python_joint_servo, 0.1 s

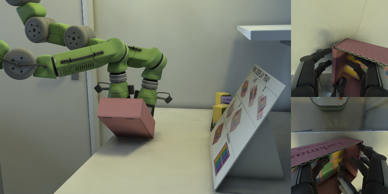R joints -29 12 38 52 142 121 78, 518 60 67, 2 7 -100, 0 100 7, 76, tips 19 -35 147, 18 57 148, -18 36 147, -18 -36 146. L joints -6 28 39 15 43 -110 134, 580 108 32, -17 -12 -98, 5 -99 11, 45, tips 18 33 147, 18 -28 146, -18 -28 146, -18 30 147. Torso joints 758. Base. Camera 868 -1044 405, -22 95 -21, 97 22 -2
right.servo_j([-0.507, 0.203, 0.656, 0.902, 2.473, 2.105, 1.363])
right.gripper.move(0.076)
right.move_thumb(0.019, -0.035, 0.147)
right.move_index(0.018, 0.057, 0.148)
right.move_middle(-0.018, 0.036, 0.147)
right.move_ring(-0.018, -0.036, 0.146)
left.servo_j([-0.113, 0.489, 0.672, 0.258, 0.754, -1.916, 2.337])
left.gripper.move(0.045)
left.move_thumb(0.018, 0.033, 0.147)
left.move_index(0.018, -0.028, 0.146)
left.move_middle(-0.018, -0.028, 0.146)
left.move_ring(-0.018, 0.030, 0.147)
torso.move(0.758)
base.move(0.000, 0.000, 0.000)

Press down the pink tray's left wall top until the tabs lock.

right.servo_j([-0.519, 0.202, 0.647, 0.896, 2.449, 2.089, 1.380])
right.gripper.move(0.061)
right.move_thumb(0.019, -0.028, 0.146)
right.move_index(0.018, 0.052, 0.149)
right.move_middle(-0.018, 0.026, 0.146)
right.move_ring(-0.018, -0.027, 0.145)
left.servo_j([-0.114, 0.488, 0.674, 0.258, 0.754, -1.915, 2.338])
left.gripper.move(0.042)
left.move_thumb(0.018, 0.029, 0.147)
left.move_index(0.018, -0.029, 0.146)
left.move_middle(-0.018, -0.029, 0.147)
left.move_ring(-0.018, 0.029, 0.147)
